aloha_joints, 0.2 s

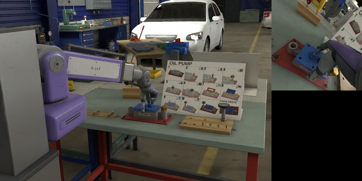R joints 21 75 50 18 -41 -28, 640 -173 63, 0 2 -100, 100 -6 0, 93, tips 15 -8 122, 24 103 119, 6 103 123, -8 30 71, -18 31 64. Torso joints 659. Base. Camera -775 -639 563, 90 34 -27, 34 -94 -3
[0.373, 1.311, 0.050, 0.318, -0.719, -0.485, 1.00, 0.015, -0.008, 0.122, 0.024, 0.103, 0.119, 0.006, 0.103, 0.123, -0.008, 0.030, 0.071, -0.018, 0.031, 0.064, 0.659, 0.000, 0.000, 0.000]

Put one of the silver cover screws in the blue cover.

[0.373, 1.329, 0.048, 0.312, -0.735, -0.477, 1.00, 0.015, -0.009, 0.123, 0.024, 0.103, 0.119, 0.006, 0.103, 0.123, -0.009, 0.031, 0.077, -0.017, 0.032, 0.066, 0.659, 0.000, 0.000, 0.000]
